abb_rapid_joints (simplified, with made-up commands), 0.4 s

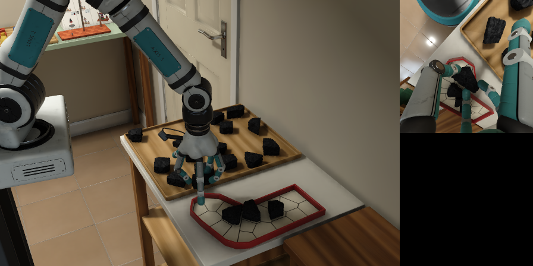R joints 17 23 121 1 35 -21, 484 -125 95, 0 1 -100, 100 5 0, 48, tips 0 -31 146, 109 -35 133, 19 27 147, -19 26 146, -106 -35 135. Torso joints 680. Base. Camera 217 -1089 849, 23 82 -52, 96 -29 -3
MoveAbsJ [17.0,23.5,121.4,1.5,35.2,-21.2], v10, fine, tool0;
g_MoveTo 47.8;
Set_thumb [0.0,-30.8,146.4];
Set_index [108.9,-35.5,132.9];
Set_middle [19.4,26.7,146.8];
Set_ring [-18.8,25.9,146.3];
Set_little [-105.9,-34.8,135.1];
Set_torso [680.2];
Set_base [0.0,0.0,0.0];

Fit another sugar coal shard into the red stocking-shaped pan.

MoveAbsJ [27.9,31.1,108.4,0.7,40.3,-66.0], v300, fine, tool0;
g_MoveTo 33.0;
Set_thumb [0.0,-29.0,145.8];
Set_index [109.7,-35.3,132.4];
Set_middle [18.1,25.1,145.4];
Set_ring [-18.2,25.5,146.5];
Set_little [-105.9,-34.9,135.3];
Set_base [-0.2,-0.3,0.0];
